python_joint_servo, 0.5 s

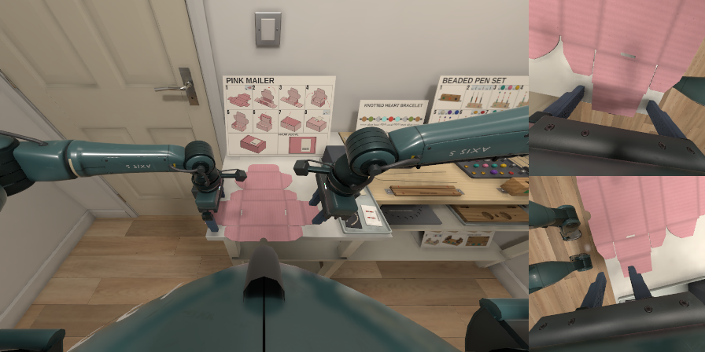R joints 112 46 -119 131 -91 60 -8, 353 -129 98, 11 17 -98, 99 -1 11, 40. L joints 86 40 -104 110 -99 75 -18, 410 141 15, 0 -1 -100, -100 0 0, 110. Torso joints 347. Base. Head 0 46. Camera 110 0 476, 70 0 -72, 0 -100 0
right.servo_j([1.956, 0.811, -2.073, 2.288, -1.597, 1.050, -0.134])
right.gripper.move(0.040)
left.servo_j([1.503, 0.691, -1.815, 1.918, -1.722, 1.313, -0.316])
left.gripper.move(0.110)
torso.move(0.347)
base.move(0.000, 0.000, 0.000)
head.move(-0.001, 0.802)

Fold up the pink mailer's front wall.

right.servo_j([1.929, 0.619, -2.090, 2.304, -1.749, 1.051, 0.124])
left.servo_j([1.491, 0.578, -1.718, 1.766, -1.621, 1.261, -0.379])
